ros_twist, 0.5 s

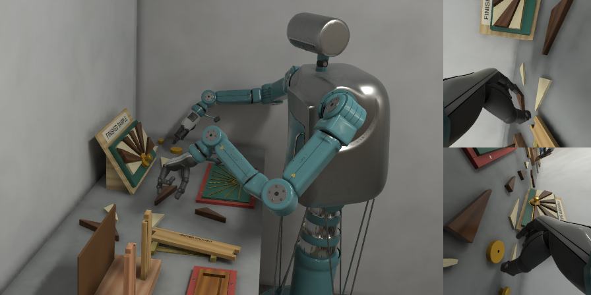R 515 -500 824, 46 -23 -86, 46 89 1, 44, tips 15 7 125, 15 87 125, 6 43 75. L 568 153 872, 27 46 -85, -86 51 0, 30, tips 15 -16 125, 15 -78 126, 6 -44 74. Base. Camera 604 1552 1529, -13 -93 -34, -99 11 7

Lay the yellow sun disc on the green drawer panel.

right_twist: {linear: {x: 0.000, y: -0.007, z: -0.015}, angular: {x: -0.02, y: -0.02, z: 0.01}}
right_gripper: {position: 0.044}
right_thumb: {thumb_x: 0.000, thumb_y: 0.000, thumb_z: 0.000}
right_index: {index_x: 0.000, index_y: 0.000, index_z: 0.000}
right_middle: {middle_x: 0.000, middle_y: 0.000, middle_z: 0.000}
left_twist: {linear: {x: 0.000, y: 0.000, z: 0.000}, angular: {x: 0.00, y: 0.00, z: 0.00}}
left_gripper: {position: 0.030}
left_thumb: {thumb_x: 0.000, thumb_y: 0.000, thumb_z: 0.000}
left_index: {index_x: 0.000, index_y: 0.000, index_z: 0.000}
left_middle: {middle_x: 0.000, middle_y: 0.000, middle_z: 0.000}
cmd_vel: {linear: {x: 0.000, y: 0.000}, angular: {z: 0.000}}
